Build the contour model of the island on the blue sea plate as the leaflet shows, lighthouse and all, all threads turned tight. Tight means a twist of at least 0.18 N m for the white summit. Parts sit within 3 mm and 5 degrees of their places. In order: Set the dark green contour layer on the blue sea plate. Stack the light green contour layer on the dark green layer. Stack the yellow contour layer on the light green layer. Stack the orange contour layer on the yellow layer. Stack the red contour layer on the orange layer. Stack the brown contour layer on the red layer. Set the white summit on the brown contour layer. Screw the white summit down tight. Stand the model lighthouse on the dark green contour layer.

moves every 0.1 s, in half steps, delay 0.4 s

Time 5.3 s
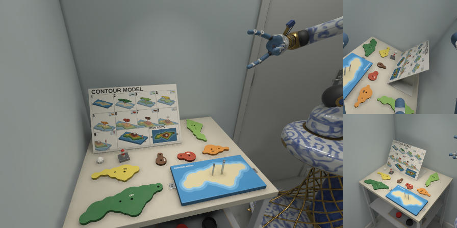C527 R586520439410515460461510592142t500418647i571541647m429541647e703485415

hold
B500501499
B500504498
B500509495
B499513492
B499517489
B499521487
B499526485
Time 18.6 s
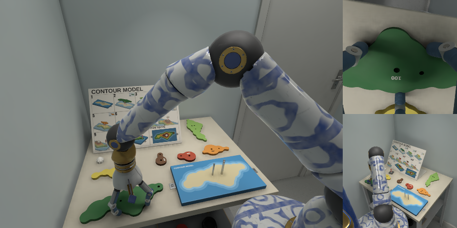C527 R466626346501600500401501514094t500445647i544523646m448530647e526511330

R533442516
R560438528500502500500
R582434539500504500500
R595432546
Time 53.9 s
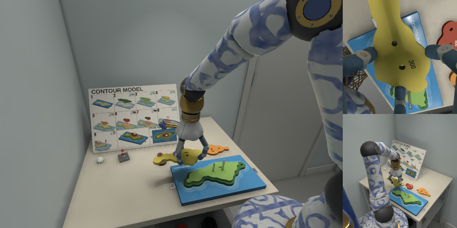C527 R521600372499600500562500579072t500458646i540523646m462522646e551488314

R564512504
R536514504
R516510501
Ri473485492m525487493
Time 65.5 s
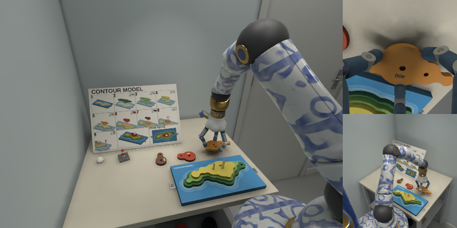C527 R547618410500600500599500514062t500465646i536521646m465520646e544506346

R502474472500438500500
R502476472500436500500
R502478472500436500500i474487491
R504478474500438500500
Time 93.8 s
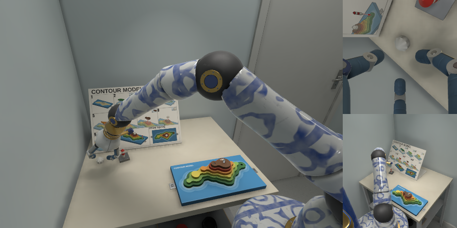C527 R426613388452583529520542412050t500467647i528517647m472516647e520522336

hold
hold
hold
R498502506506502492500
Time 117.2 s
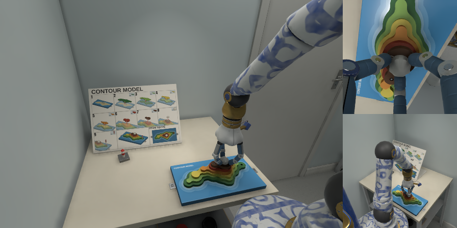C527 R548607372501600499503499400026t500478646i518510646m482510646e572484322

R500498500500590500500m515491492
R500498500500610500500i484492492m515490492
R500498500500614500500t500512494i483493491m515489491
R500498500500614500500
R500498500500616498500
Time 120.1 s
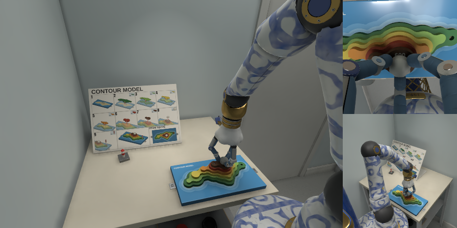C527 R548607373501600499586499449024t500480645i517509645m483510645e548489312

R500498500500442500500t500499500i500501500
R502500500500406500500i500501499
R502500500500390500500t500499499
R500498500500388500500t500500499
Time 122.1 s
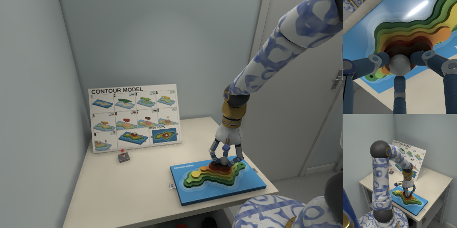C527 R548607373501600499424501565036t500474646i523513646m477513646e566485320

R500500500500386500500
R500500500500386502500
R502500500500386500500
R500500500500386500500t500503500i497498500m503498500
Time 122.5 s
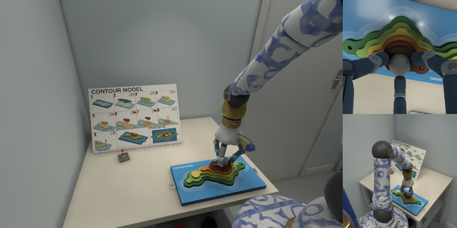C527 R548606372501600499401501487037t500474647i523513647m477514647e568484321

R500498498500386500500t500505500i495497500m505497500
R502498500500394500500t500505500
R500500500500432500500t500502500i498499500m502498500
R498500500500474500500t500504498i494496497m506496497
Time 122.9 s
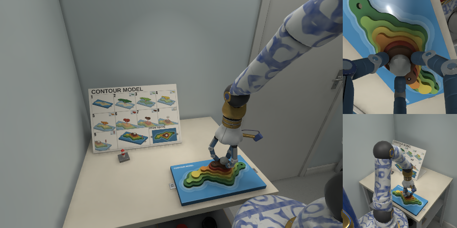C527 R548607373501600500444500417037t500474647i523513647m477514647e570484322

R500500500t500510496i487492494m513493494
Rt500513494i483490491m516491491
R500498500500508500500t500510496i487493494m512493494
R500498500500548500500i488493494
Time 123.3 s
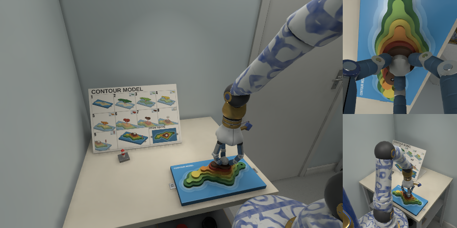C527 R548606372501600500500500400028t500478647i519511647m481511647e571484322

R500498500500590500500
R500498500500610500500t500510495i487493493m513492493
R500498500500612500500t500512495i485492492m515491492e486500493
R500498500500614500500t500513494i483491491m516490491
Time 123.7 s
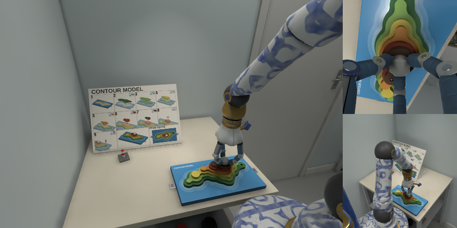C527 R548607372501600500496500400024t500480646i517510646m482510646e571484322

R500498500500614500500t500514494i482491490m517489490
R500498500500616500500
R500498500500616500500
R500498500500616498500
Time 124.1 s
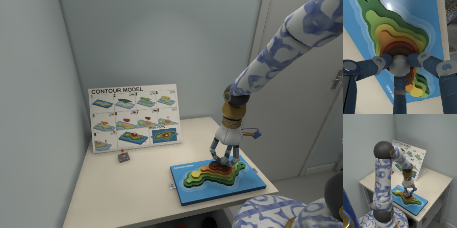C527 R548607372501600499426500433024t500480646i518509646m483510646e569484321

R500498500500614498500
R500498500502614500500
R500498500502614500500
R500498500500614500500e482502493
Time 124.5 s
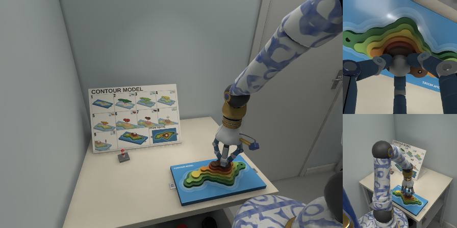C527 R548607372501600499400501500024t500480646i518509646m483510646e568484321

R500498500500614500500
R500498500500616500500
R502498500500616500500
R502498500500616500500
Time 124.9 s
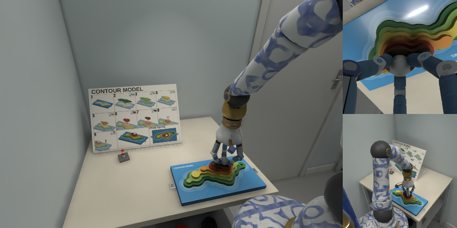C527 R548607372501600500442501581024t500480646i517509646m483510646e565485319

R500498500500616498500
R500498500500614498500
R500498500502612498500i481492490m516488490e477504487
R502498498502614500500
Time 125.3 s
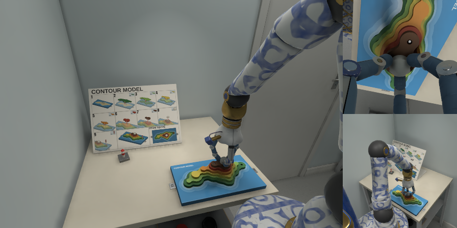C527 R548607372501600499522501597024t500480646i517509646m483510646e562485318

R500498498500614500500
R502498500500616500500e469510484
R500498498500614498500
R500498498500614498500
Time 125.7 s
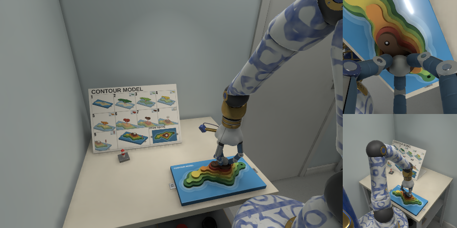C527 R548607373501600499587499549024t500480646i517510646m483510646e557486316

R500498498500608500500t500510495i486494493m513491493
R500498498500576500500t500504498i495498498m504497498
R500498500500536498500t500499500i501500500m499500500
R500498500500508498500t500499500i501501500m499501500
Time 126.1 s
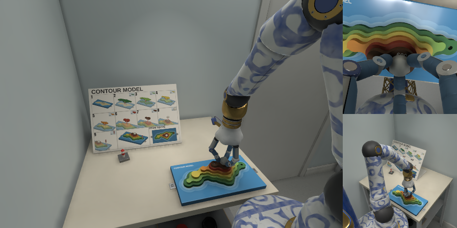C527 R548607373501600499594499467024t500480646i517510646m483510646e550489313

R500498500500482500500t500498500i501501500m498500500
R500498500500442500500t500498500i501501500m498501500
R500500500500406500500t500497500i502502500m497501500
R500500500500388500500
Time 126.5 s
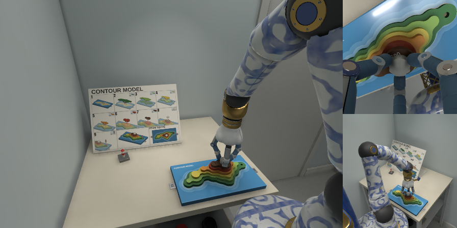C527 R548606373501600500570499428027t500478646i519510646m481511646e546490311

R500498500498386502500i502502500m498501500
R500498500498386500500t500499500i502501500m499501500
R502500500500386500500t500499500m499501500
R500500500500386502500
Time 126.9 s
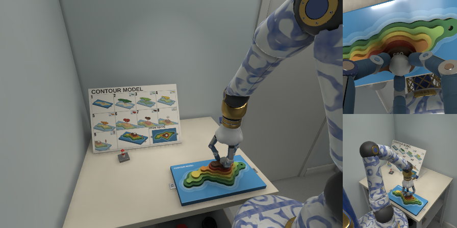C527 R548607373501600500595499470032t500476646i521512647m479511646e553488314

R500498500498388502500
R500498500500386500500
R500500500500386500500
R500500500500386500500
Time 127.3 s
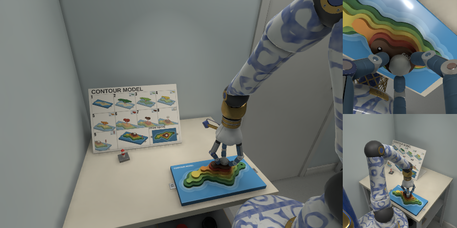C527 R548607372501600500586499551036t500474646i523513647m477512646e559486317

R500500500498386500500
R500500498498386500500e508498504
R500500500498386502500
R500500500500386502500
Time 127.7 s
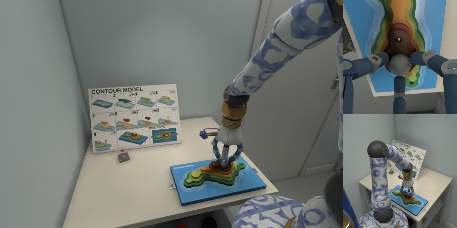C527 R548606373501600500520500598037t500474646i523513647m477513646e563485318

R502498500500384500500
R502498500500384500500
R500500500500388500500
R500500500500386500500
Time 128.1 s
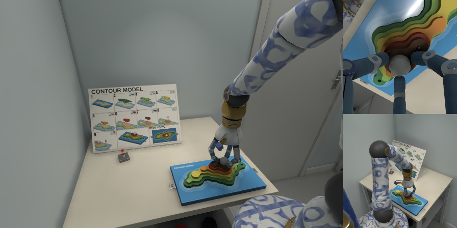C527 R548607372501600499440501580037t500474646i523513647m477513646e566485319

R500500500500384500500
R500500500498386500500
R500500500498386500500
R500500500500386500500
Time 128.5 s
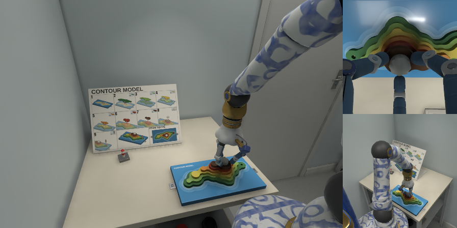C527 R548607372501600500400501508037t500474646i523513647m477513646e568484320

R500498500500386500500t500502500i497499500m502499500
R500498500500386500500t500504500i496498500m504498500
R500500500500394502500t500504500i496498500m504498500e502500500
R500500500500432502500t500504500i496497500m504498500
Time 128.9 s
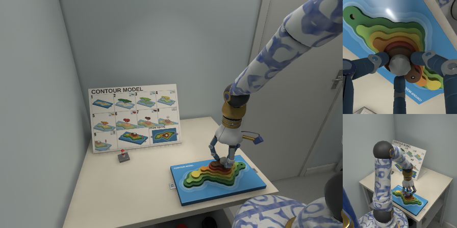C527 R548607372501600499428500431037t500474646i523513647m477513646e570484322

R500500500500476500500t500501499i498499499m502499499
Rt500505498i492495497m507496497
R500500500500500500500t500509496i488493494m512494494
Rt500510496i487492493m513493494
